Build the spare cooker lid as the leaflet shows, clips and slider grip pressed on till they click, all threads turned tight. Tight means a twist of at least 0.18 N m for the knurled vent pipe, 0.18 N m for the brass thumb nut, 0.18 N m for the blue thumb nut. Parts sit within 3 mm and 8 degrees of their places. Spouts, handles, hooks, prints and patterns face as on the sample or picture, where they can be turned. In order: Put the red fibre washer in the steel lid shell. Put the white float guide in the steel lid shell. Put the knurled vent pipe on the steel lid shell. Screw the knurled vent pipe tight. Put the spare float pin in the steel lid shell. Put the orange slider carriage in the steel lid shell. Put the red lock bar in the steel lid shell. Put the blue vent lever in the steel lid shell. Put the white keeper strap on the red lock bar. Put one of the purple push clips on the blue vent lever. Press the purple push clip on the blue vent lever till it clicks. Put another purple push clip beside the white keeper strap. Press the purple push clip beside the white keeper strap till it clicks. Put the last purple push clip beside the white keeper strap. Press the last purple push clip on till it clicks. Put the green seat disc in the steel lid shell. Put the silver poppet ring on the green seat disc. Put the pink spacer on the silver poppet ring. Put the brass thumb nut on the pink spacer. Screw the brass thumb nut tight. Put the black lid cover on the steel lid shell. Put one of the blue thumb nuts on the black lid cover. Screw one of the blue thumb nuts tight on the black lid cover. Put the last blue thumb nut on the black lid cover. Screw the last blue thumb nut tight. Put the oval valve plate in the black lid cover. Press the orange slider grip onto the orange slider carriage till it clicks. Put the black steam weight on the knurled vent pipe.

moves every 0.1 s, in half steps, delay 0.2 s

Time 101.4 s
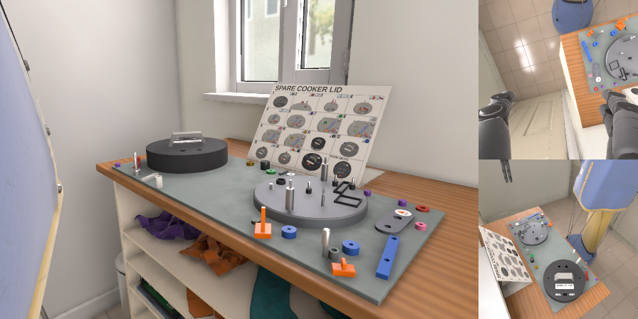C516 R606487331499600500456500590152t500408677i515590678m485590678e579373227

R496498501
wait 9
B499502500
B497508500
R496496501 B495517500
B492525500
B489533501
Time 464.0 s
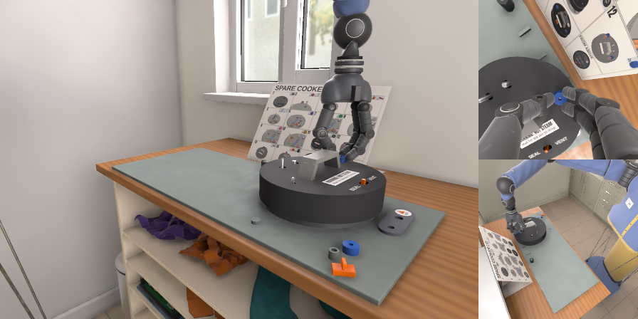C516 R562545419499600500599501516012t500482677i515517677m485517677e524443319

R500492500500440500500t500497500i500504500m500504500
R500492500500418500500
R499490501500406500500i500501500m500501500
R497490500499404499500
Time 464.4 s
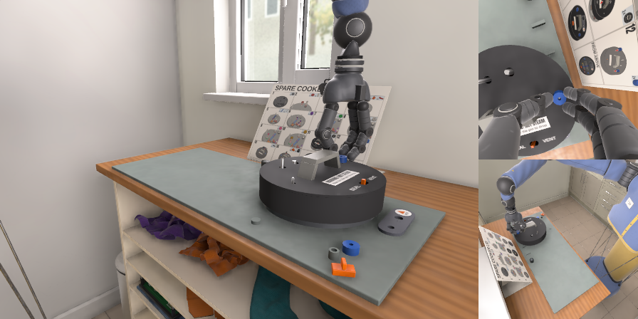C516 R562544419500600500589500545018t500479677i515519677m485520677e524439320

R497492500499404499500t500499499e497480511
R497496500500404500500t500499500i500501501m500501501e496478507
R499496501503404500500
R500496500506402500500
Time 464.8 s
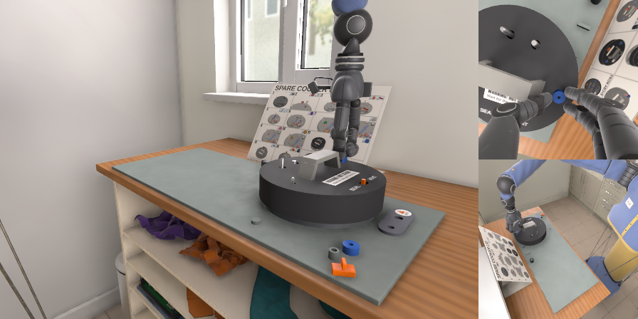C516 R562543419500600499538500592021t500477677i515521677m485521677e523434321

R500496497507402502500e497486491
R500496500508404503500
R501496501508406503500
R499498501508408506500e497486514
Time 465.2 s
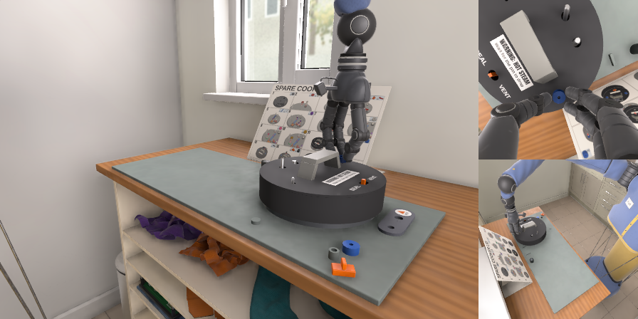C516 R563543418498600503467497594023t500476677i515522678m485522678e522430319

R500498503505410509500
R501496504504410507500
R498498504503410506500e493478556
R498496504501408507500
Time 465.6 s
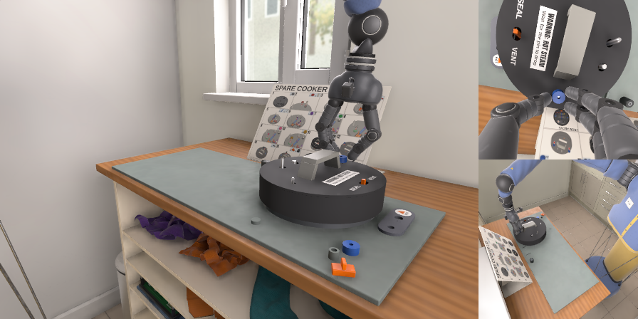C516 R563543419491599505415489551023t500476677i515522678m485522678e521425321

R498494504500406506500
R497498506500404503500
R496498504499400499500e478462576
R494496506499394499500
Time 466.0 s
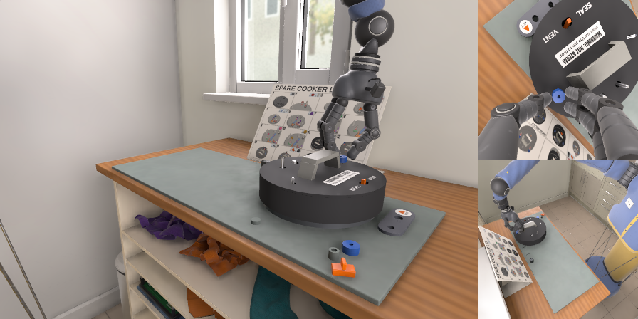C516 R563543419484599498403484485023t500476677i515522678m485522678e519419334

R493494504499390499500
R493496504499390499500e472458554
R491496503501390499500e471452542
R492498500504388499500
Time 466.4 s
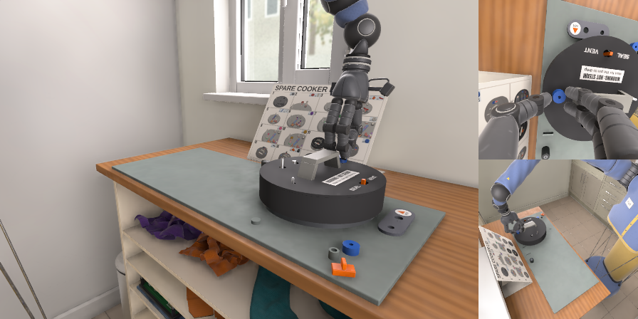C516 R563543420490599487442483420023t500476677i515522678m485522678e514409348

R493496498507390499500
R493498498510394502500e491472481
R493500498510398505500e502490468
R497506497508400506500e511504462
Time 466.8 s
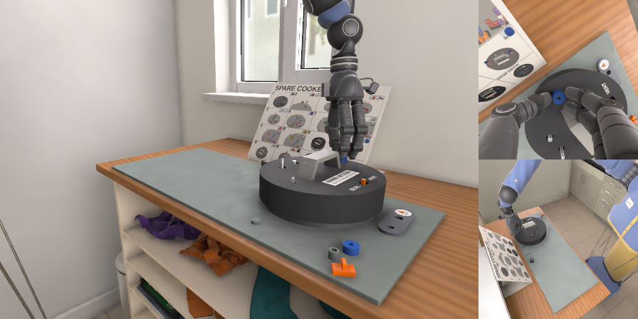C516 R562543420503599486520486403023t500476677i515522678m485522678e507398351

R497506497507402507500e514512462
R497504500506424506500
R496500501503464503500
hold
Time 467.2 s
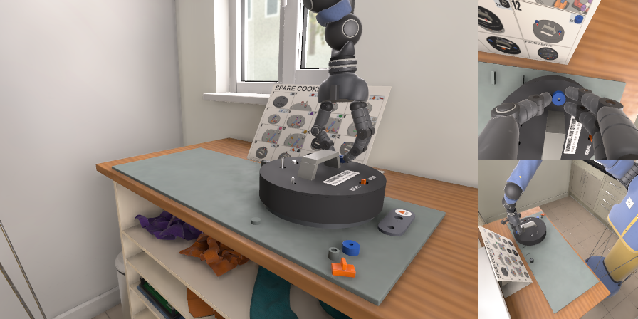C516 R562545419505600496582494443023t500476677i515522678m485522678e508395344

R496496501
hold
hold
hold
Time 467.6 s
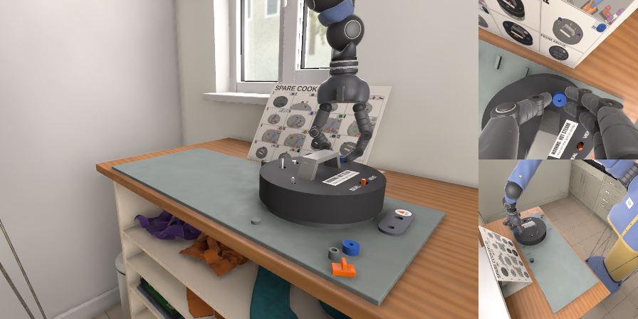C516 R562545420504600498590495457023t500476677i515522678m485522678e508395343

R497496500
hold
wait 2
R496498501500522497500t500506500i500495500m500495500e517530489
R497498503499548496500
